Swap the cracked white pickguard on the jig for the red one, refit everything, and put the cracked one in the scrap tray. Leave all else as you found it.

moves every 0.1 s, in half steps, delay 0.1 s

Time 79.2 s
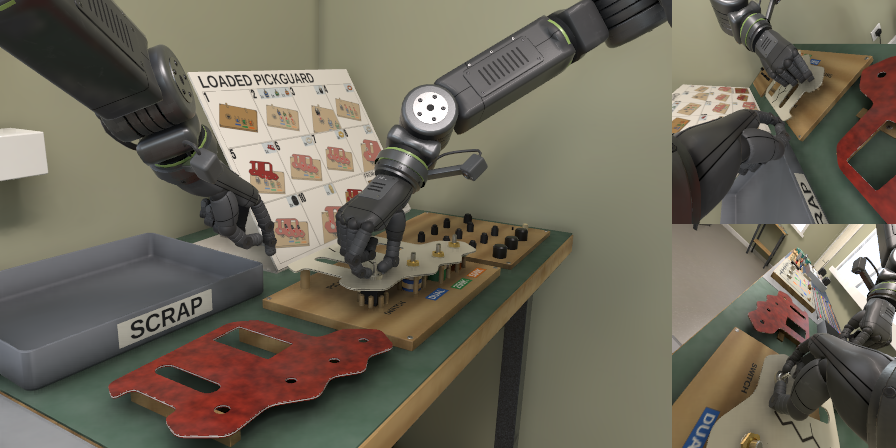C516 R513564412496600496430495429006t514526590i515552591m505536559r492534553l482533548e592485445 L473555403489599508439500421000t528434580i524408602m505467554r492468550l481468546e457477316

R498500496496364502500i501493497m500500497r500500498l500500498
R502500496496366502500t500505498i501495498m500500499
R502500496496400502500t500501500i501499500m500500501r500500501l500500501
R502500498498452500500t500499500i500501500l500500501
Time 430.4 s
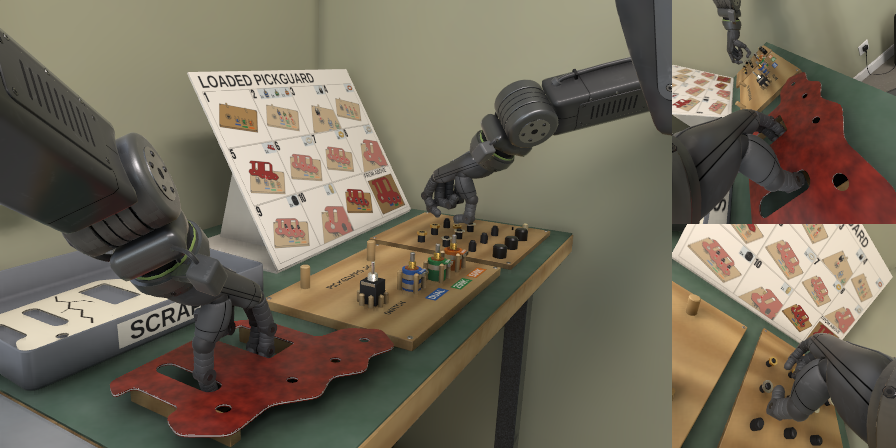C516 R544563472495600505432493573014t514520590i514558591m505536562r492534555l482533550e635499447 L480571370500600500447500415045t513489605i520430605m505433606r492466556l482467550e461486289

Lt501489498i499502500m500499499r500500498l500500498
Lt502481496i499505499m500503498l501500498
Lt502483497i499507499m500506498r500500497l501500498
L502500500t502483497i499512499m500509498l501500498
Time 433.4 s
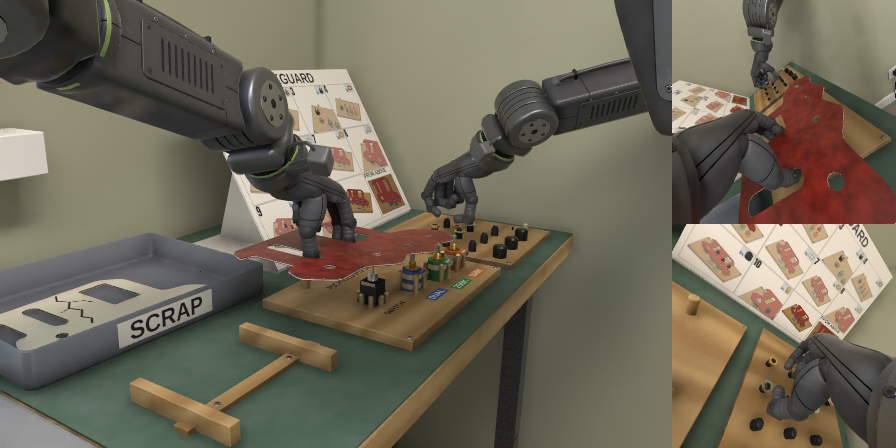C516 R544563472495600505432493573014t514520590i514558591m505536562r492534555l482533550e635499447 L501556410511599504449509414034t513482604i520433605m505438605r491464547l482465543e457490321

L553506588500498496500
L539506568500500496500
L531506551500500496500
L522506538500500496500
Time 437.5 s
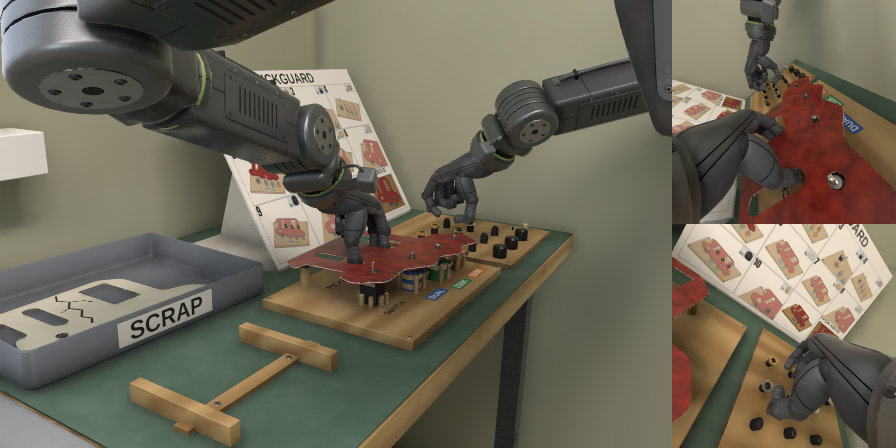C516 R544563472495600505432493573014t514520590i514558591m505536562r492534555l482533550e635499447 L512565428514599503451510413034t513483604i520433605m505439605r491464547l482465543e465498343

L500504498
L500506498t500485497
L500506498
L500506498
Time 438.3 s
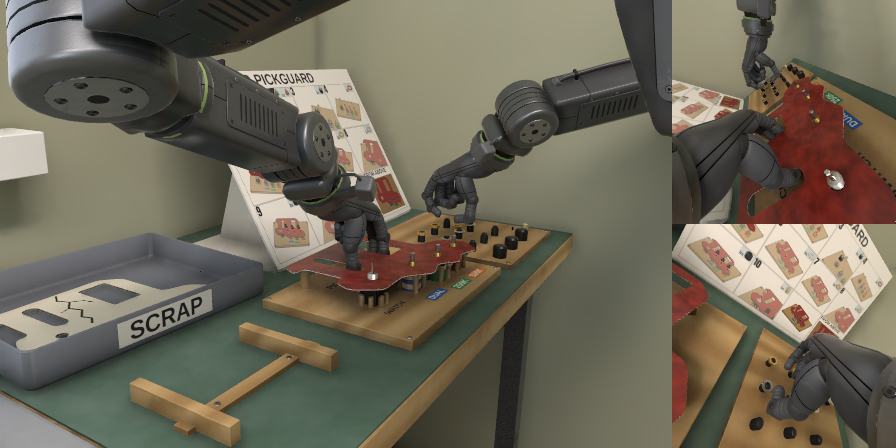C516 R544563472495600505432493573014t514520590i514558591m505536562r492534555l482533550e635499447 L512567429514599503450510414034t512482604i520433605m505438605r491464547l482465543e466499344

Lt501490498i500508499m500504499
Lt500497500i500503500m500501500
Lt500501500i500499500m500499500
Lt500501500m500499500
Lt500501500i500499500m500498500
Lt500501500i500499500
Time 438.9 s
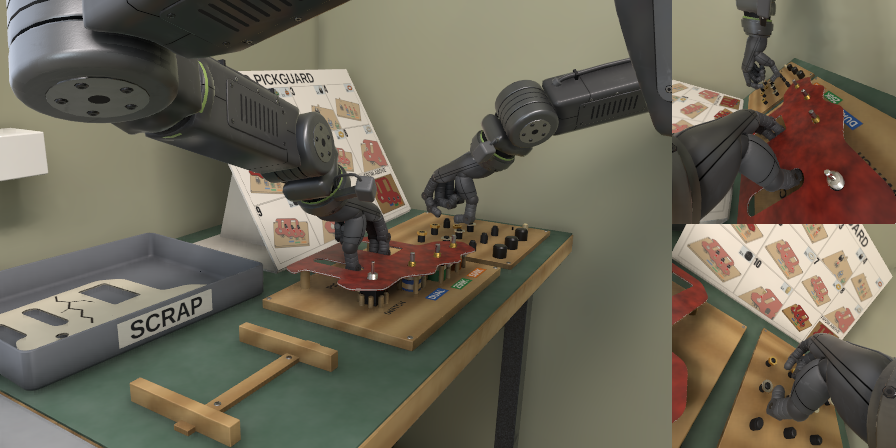C516 R544563472495600505432493573014t514520590i514558591m505536562r492534555l482533550e635499447 L512567429514599503450510414038t512485604i520431605m505437605r491464547l482465543e466500344

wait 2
L502498496500500502500t500501500i499498500m500498500
L502492496499502508500t500505500i500496500m500495500r500500502l500500501
L504486498496502516500t500504500i500498500m500496500r500500503
L504482498496504522500t501507500i500496500m500493500r500501503l500502504
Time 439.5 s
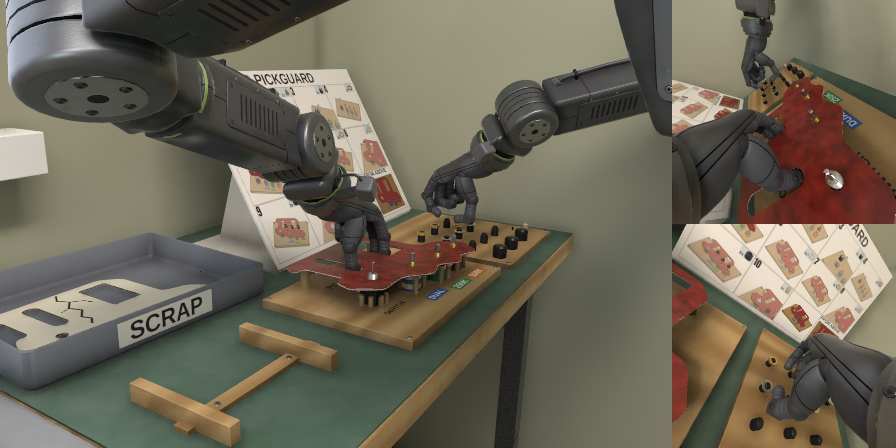C516 R544563472495600505432493573014t514520590i514558591m505536562r492534555l482533550e635499447 L512567428513599503450509414043t512487604i519428605m505433605r491464547l482465543e466499344

L504482500494504523500t501503500i500500501m500497500r500502505l500501503
L504482498t500507500i500496500m500494500r500501504
L502482498497502512500i500499500r500501504l501500501
L500478498t500504501r500500502l501500501
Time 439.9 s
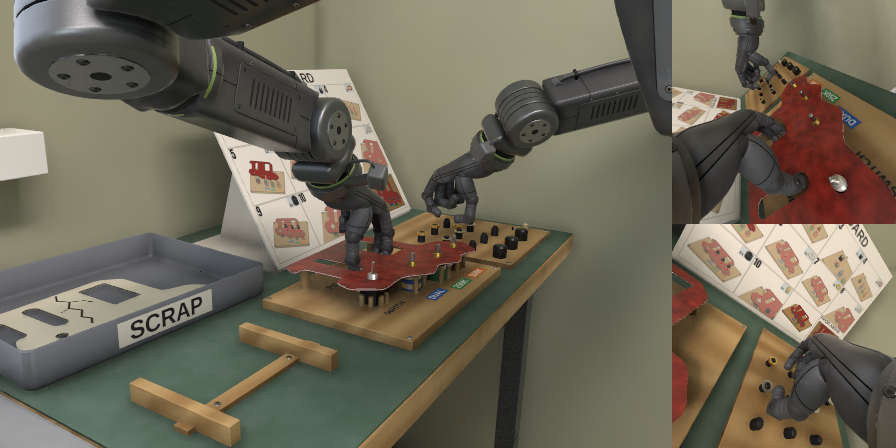C516 R544563472495600505432493573014t514520590i514558591m505536562r492534555l482533550e635499447 L512565428503600500448502415054t513493604i520426605m505428605r491466553l481466547e466496347

L502472498500500502500t500495500i500503500m500503500r500500502l501501503
L500464498i500506500m500505500e496476504
L500456496t500495500
L497442490t500495500i500505500m500505500
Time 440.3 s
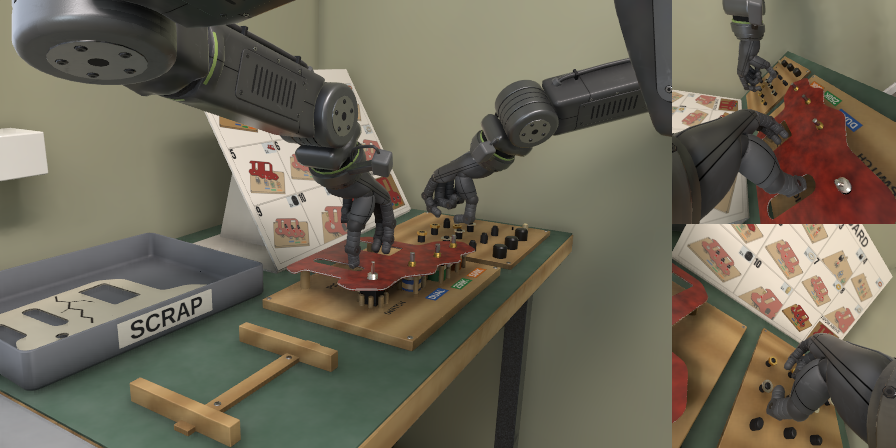C516 R544563472495600505432493573014t514520590i514558591m505536562r492534555l482533550e635499447 L512561429500600500447500415053t512492604i520427605m505428605r491466555l482467549e466493347

L492432477i500505500m501505500
L479424450t501500500i500501500m501500500
L468424420t501495500i500503500m500502500r500500499
L457436393500498500500t500499500i500502500r501500500
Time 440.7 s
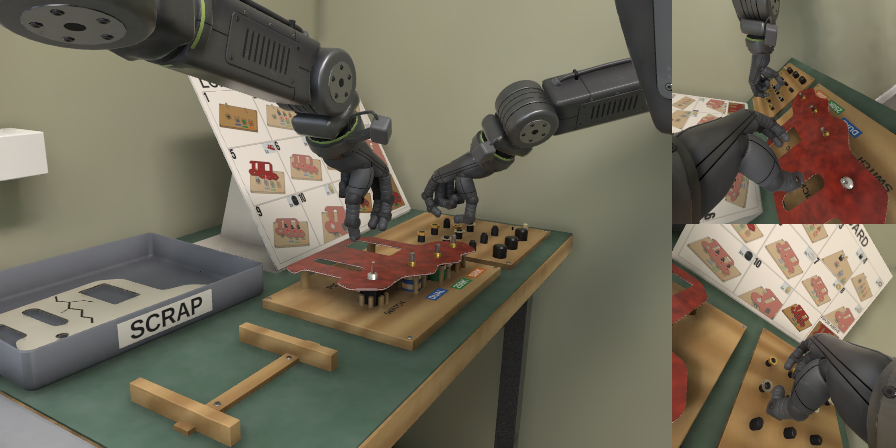C516 R544563472495600505432493573014t514520590i514558591m505536562r492534555l482533550e635499447 L511552426500600500448500415043t513488604i520433605m506432605r491466556l482467550e463488344

L449450374t500495500i500503500m500503500r500500499
L446468364t500501500i500501500r500500501e471472356
L444482361t500501500r499500500e481476349
L449494372i500499500e494484363
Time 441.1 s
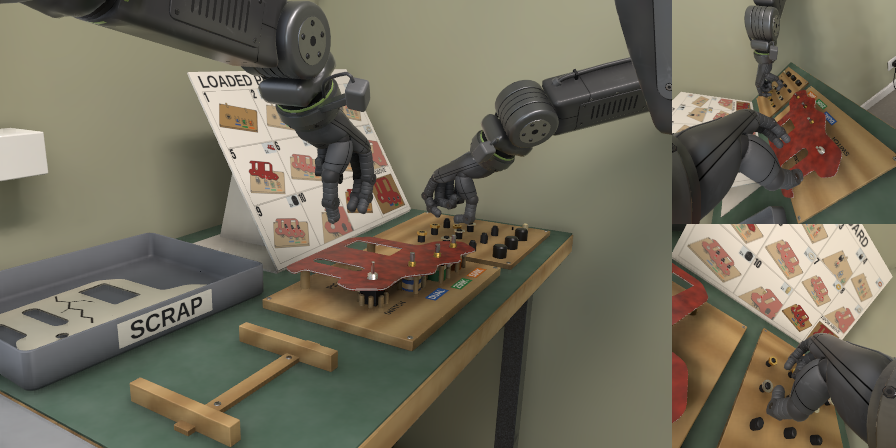C516 R544563472495600505432493573014t514520590i514558591m505536562r492534555l482533550e635499447 L504543409500600501448500414038t513485604i520435605m505434605r492466555l482467550e457483325

L455504387e502486380
L466510406e508492402
L472512423r501500500
L476512437498500500500
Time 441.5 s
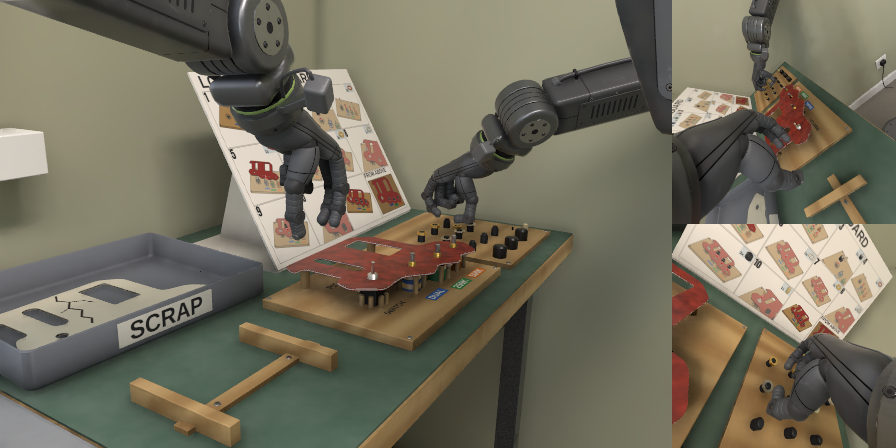C516 R544563472495600505432493573014t514520590i514558591m505536562r492534555l482533550e635499447 L496542391500600501449501414040t513487604i520434605m506435605r491466556l482467550e456480305

L481512450
L487508467
hold
hold
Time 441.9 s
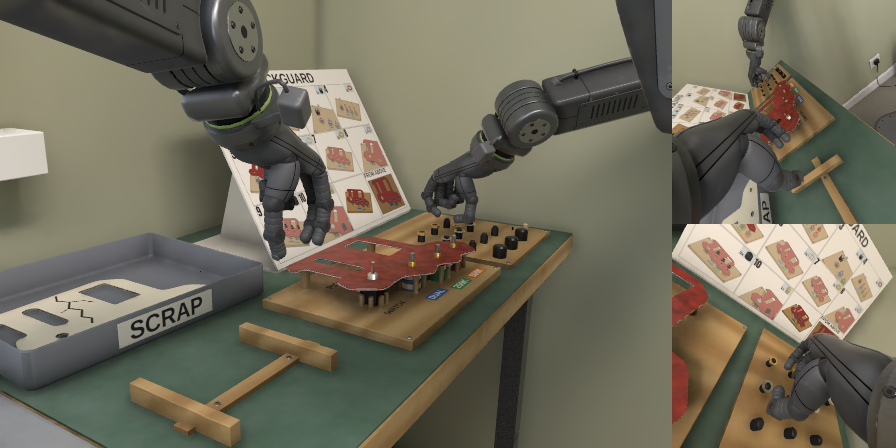C516 R544563472495600505432493573014t514520590i514558591m505536562r492534555l482533550e635499447 L493544383500600500449500414040t513487604i520434605m506435605r492466556l482467550e458480296

hold
hold
R502490498
R502482498
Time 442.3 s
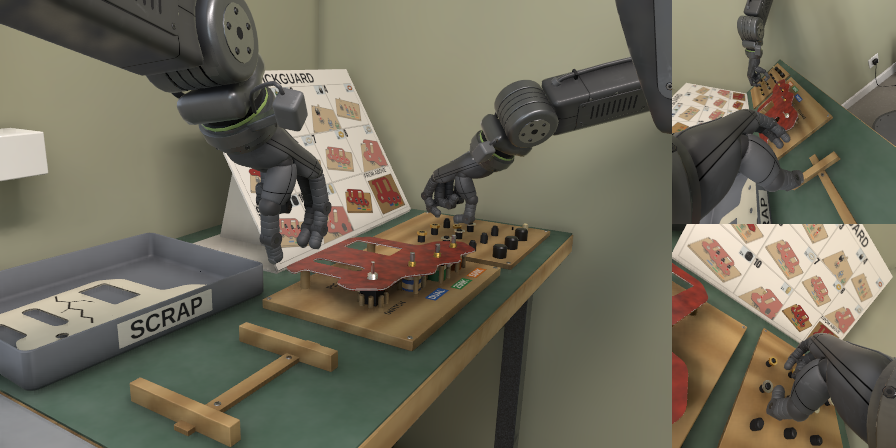C516 R544563472495600505432493573014t514520590i514558591m505536562r492534555l482533550e635499447 L492545382500600500449500414040t513487604i520434605m506435605r492466556l482467550e458480295

R502466498
R506456503
R518454524
R533462550
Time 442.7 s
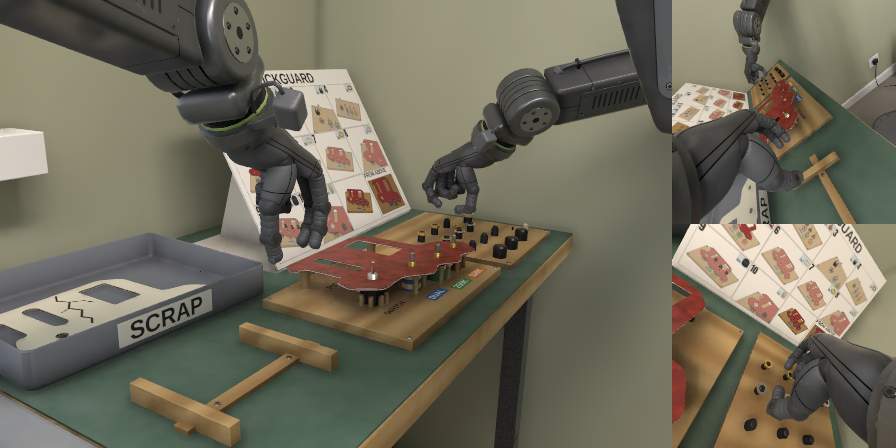C516 R544559472495600505432493573014t514520590i514558591m505536562r492534555l482533550e636498448 L492545382500600500449500414040t513487604i520434605m506435605r492466556l482467550e458480295

R551482574
R561502589
R559526587e518488498
R552542576
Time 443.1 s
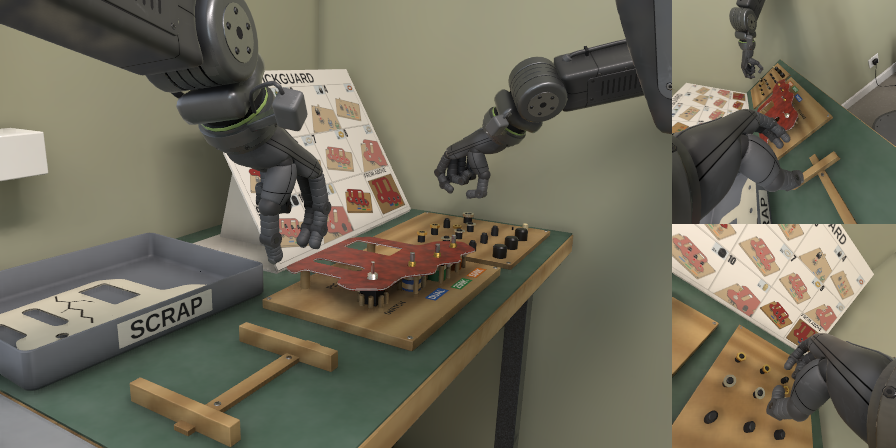C516 R550556481495600505432493573014t514520590i514558591m505536562r492534555l482533550e640494447 L492545382500600500449500414040t513487604i520434605m506435605r492466556l482467550e458480295

R539552554
R527554535
R514546518
R507538507
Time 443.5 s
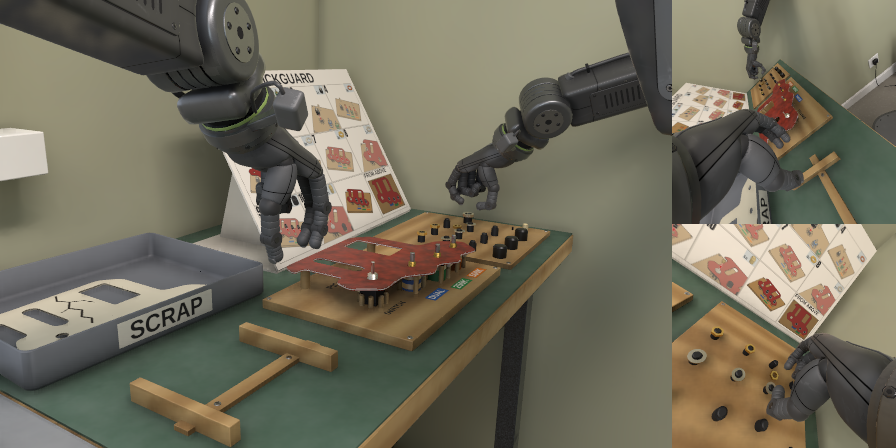C516 R557564492495600504432493573014t514520590i514558591m505536562r492534555l482533550e641494447 L492545382500600500449500414040t513487604i520434605m506435605r492466556l482467550e458480295

R504526500
R500518498 L502500498
hold
hold
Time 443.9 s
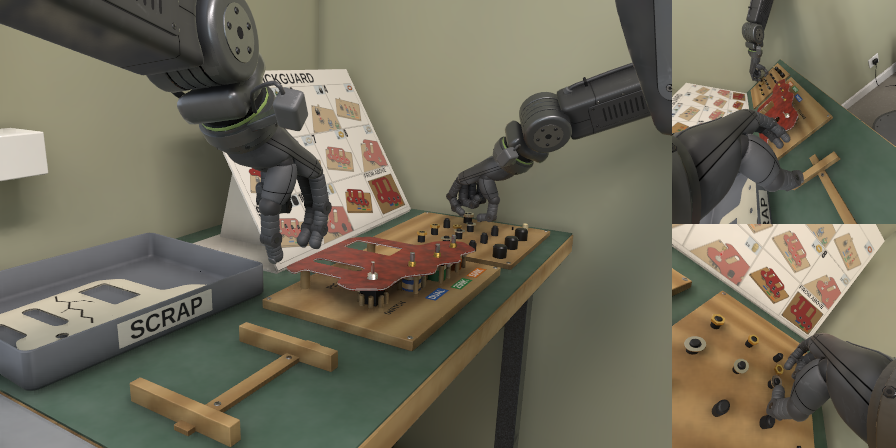C516 R558568492495600505432493573014t514520590i514558591m505536562r492534555l482533550e640497447 L492545382500600500449500414040t513487604i520434605m506435605r492466556l482467550e458480295

R502500498
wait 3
R502504498
R502508498
R502510498
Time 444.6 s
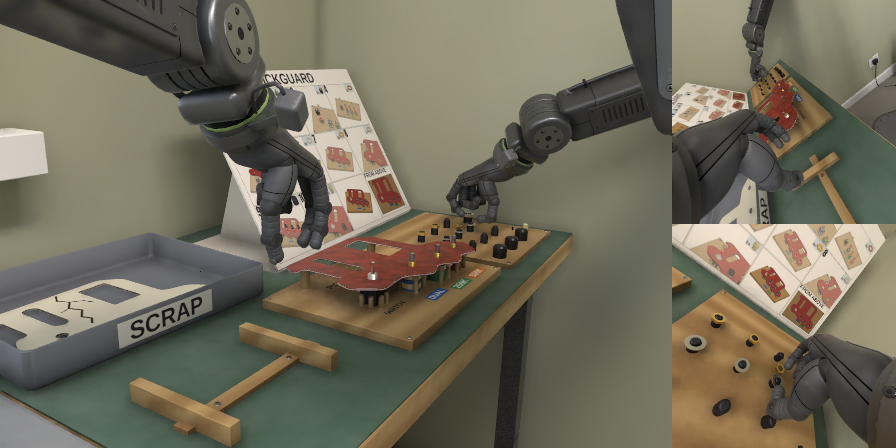C516 R558569493495600505432493573014t514520590i514558591m505536562r492534555l482533550e640497447 L492545382500600500449500414040t513487604i520434605m506435605r492466556l482467550e458480295

R502508498
R502506498
hold
hold
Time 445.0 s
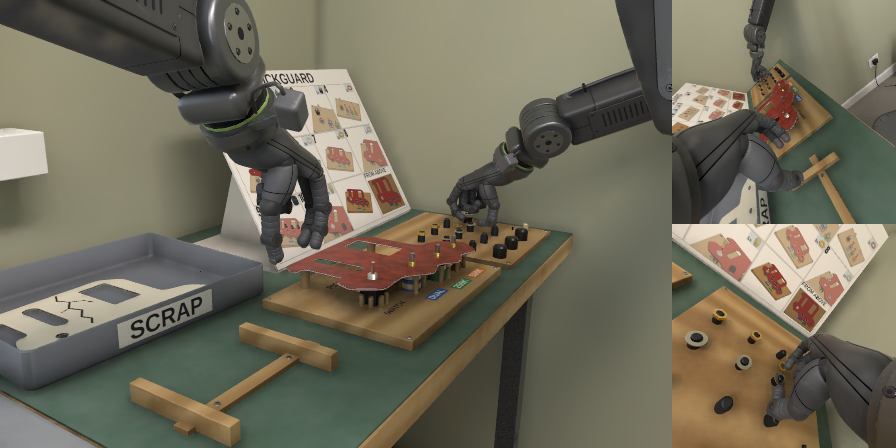C516 R558570493495600505432493573014t514520590i514558591m505536562r492534555l482533550e640498447 L492545382500600500449500414040t513487604i520434605m506435605r492466556l482467550e458480295

Rt500503500i500498500
Rt500505500i500495500
hold
Rt500503500i500495500
R500498498i500495500
